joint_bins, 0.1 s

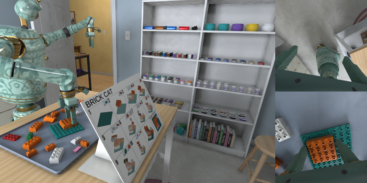R joints 78 85 -87 104 -122 87 -34, 402 -486 42, 0 0 -100, 47 -88 0, 69. L joints 124 60 -91 95 159 -140 105, 479 352 323, -1 0 -100, 23 -97 0, 110. Torso joints 280. Base. Camera 568 -1284 462, 20 92 -34, 98 -20 2

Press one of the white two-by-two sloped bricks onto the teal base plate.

130 129 131 125 129 133 135 161 128 128 128 128 128 128 128 255 128 128 128 128
